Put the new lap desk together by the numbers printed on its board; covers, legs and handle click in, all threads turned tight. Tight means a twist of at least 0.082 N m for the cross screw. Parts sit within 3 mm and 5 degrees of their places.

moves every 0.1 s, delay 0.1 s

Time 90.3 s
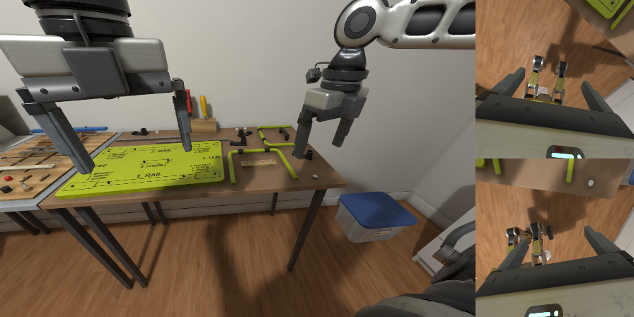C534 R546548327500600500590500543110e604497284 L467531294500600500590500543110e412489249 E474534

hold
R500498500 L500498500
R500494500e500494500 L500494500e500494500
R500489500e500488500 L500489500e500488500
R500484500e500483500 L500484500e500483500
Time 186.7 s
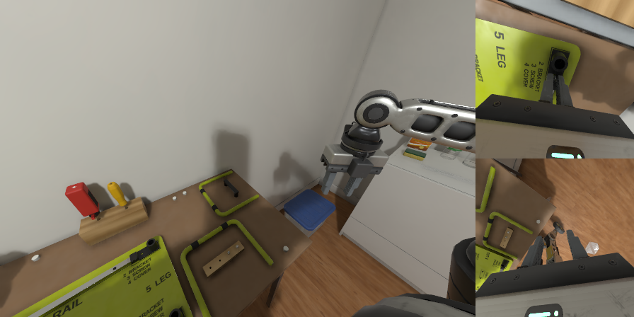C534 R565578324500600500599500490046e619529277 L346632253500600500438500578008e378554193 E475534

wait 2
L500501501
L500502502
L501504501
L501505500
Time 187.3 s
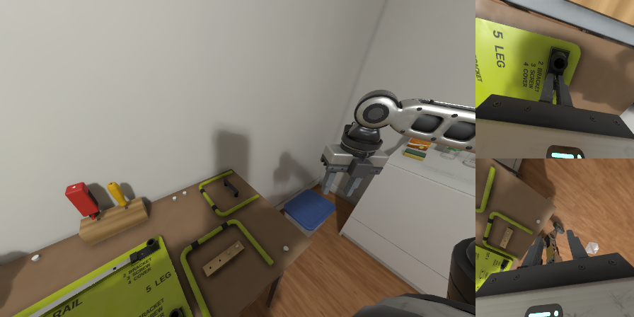C534 R564578324500600500599500490046e619529277 L346633254500600500438500578008e378554193 E474534

L500506500
L500506500
L500506500
L500505500500499500500
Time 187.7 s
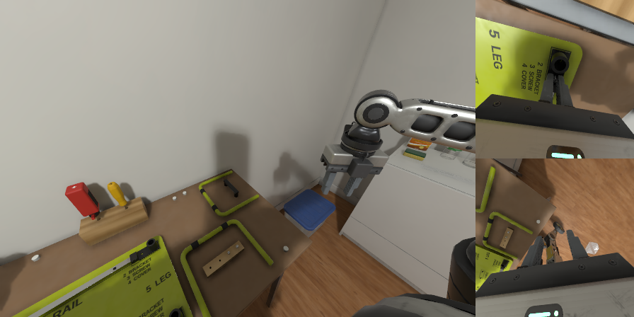C534 R564578324500600500599500490046e619529277 L347635253500600500438500578008e378555194 E475534

L500500500500500500500
hold
hold
hold
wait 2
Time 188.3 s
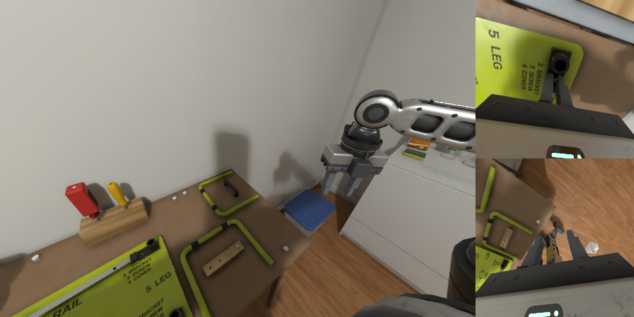C534 R564578324500600500599500490046e619529277 L347635253500600500438500578008e378555194 E474534

L500500500499500500510
hold
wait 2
L500499500
L500489500
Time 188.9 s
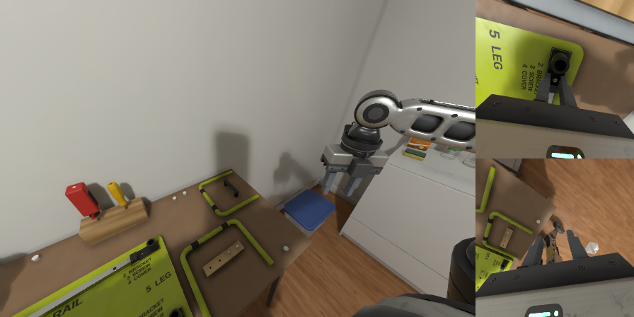C534 R564578324500600500599500490046e619529277 L347635253500600499438501578018e378556194 E474534

L501477501500499500504
L514473506500493500500
L531477513500486500500
L545486518500481500500
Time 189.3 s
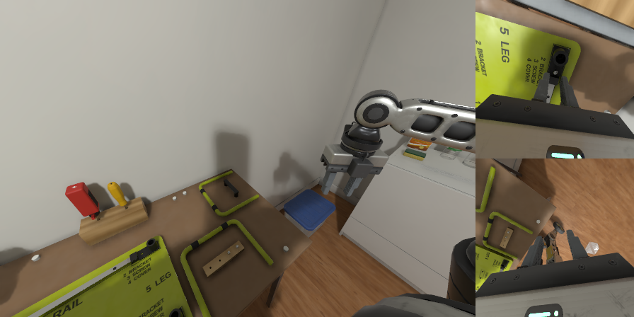C534 R565578324500600500599500490046e619529277 L351626255500600499432500574022e377552191 E475534

L553495522500478500500
L557499524500477500500
L558500524500477500500
L557500523500477500500
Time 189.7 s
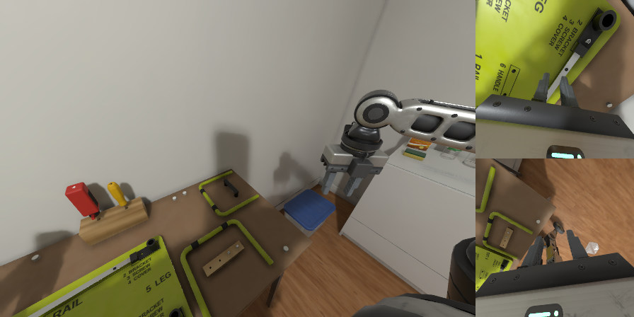C534 R564578324500600500599500490046e619529277 L371624264500600499415500552022e378554194 E474534

L557500523500477499500
L557500524500477499500
L557500524500477500500
L557500523500477500500
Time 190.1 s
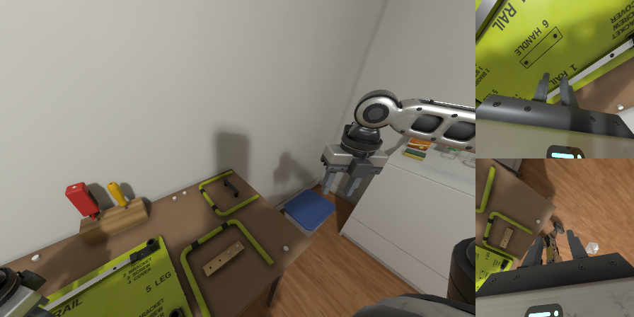C534 R564578324500600500599500490046e619529277 L396624274500600499402500520022e379563205 E475534

L557500523500476500500
L557500524500476500500
L557500524500477500500
L557500523500477500500
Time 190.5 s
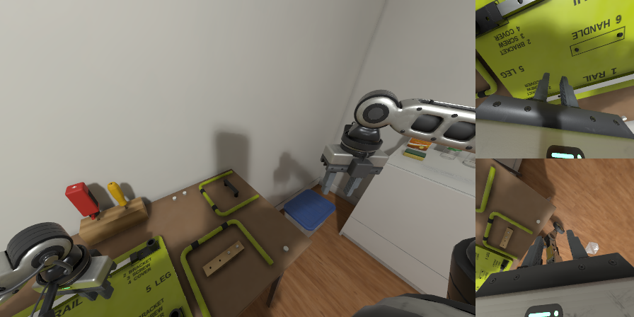C534 R564578324500600500599500490046e619529277 L421624284500600499401500485022e387573222 E475534

L557500523500477500500
L557500524500477500500e533508543
L557500524500477500500e533501543
L556500524501477500500e535496541
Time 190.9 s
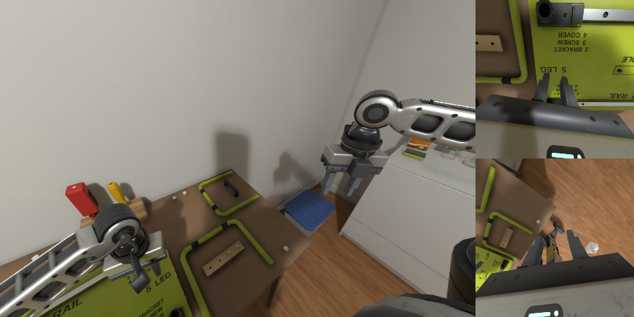C534 R565578324500600500599500490046e619529277 L450623296500600499414499449022e405580245 E474534

L557500523501478500500e541498537
L557499523500478500500
L557500523500477500500
L553502522501478500500
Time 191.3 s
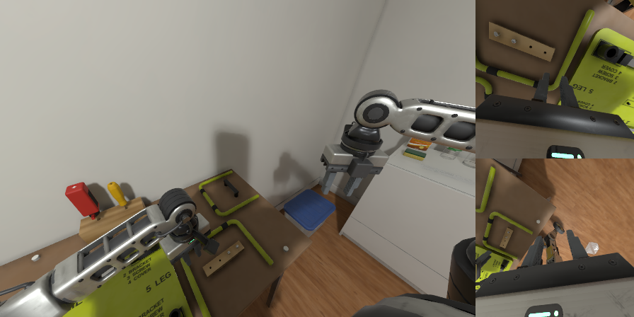C534 R565578324500600500599500490046e619529277 L471623305500600499433499426022e419580257 E475534

L548504519501481500500e543491520
L533509513500486499500e529492513
L516514507500492499500e515499504
L505511502501496500500
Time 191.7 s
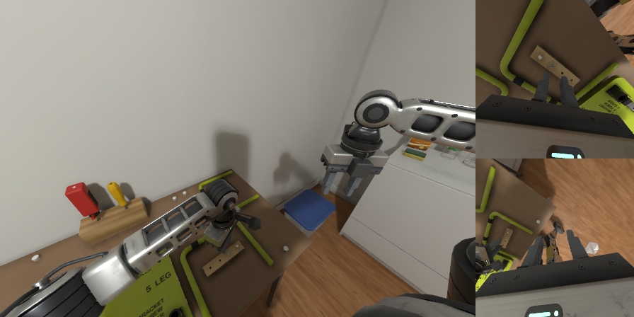C534 R564578324500600500599500490046e619529277 L491625313500600499456499410022e438577266 E475534

L501504501501499500500
hold
hold
L499510499
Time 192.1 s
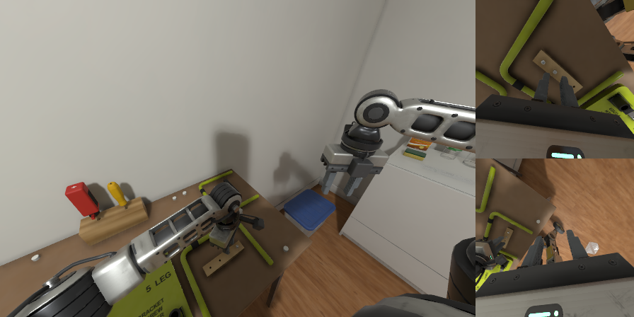C534 R564578324500600500599500490046e619529277 L493628314500600499459499409022e440578266 E474534

L500519499
L500521499
L500518499
L500511500501501500500
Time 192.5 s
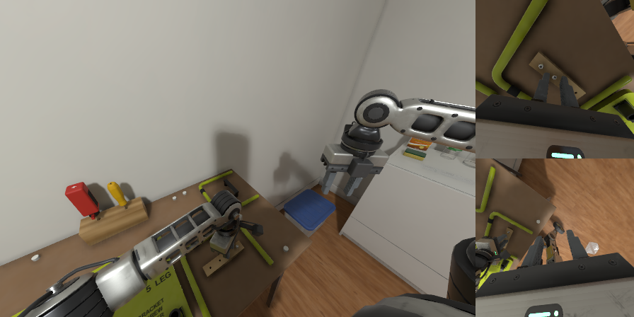C534 R564578324500600500599500490046e619529277 L493636314500600499459499409022e441580264 E474534

hold
hold
L500500500500500500478
hold
